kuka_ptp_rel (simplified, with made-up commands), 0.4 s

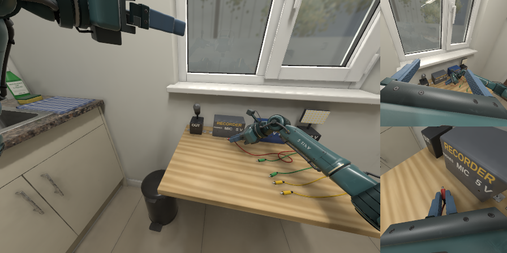R joints 59 41 -48 72 -91 60 -36, 648 -220 44, 47 59 -66, 78 -63 -1, 11. L joints 91 36 -36 117 -112 69 25, 446 54 468, 70 -71 -11, -72 -67 -18, 110. Torso joints 252. Base. Camera 120 -2 425, 86 -2 -50, -2 -100 0

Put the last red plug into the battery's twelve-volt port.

R: PTP_REL {A1 -4.98, A2 12.54, A3 -0.14, A4 13.44, A5 -14.44, A6 -8.03, A7 29.09}
R: GRIP(0.4)
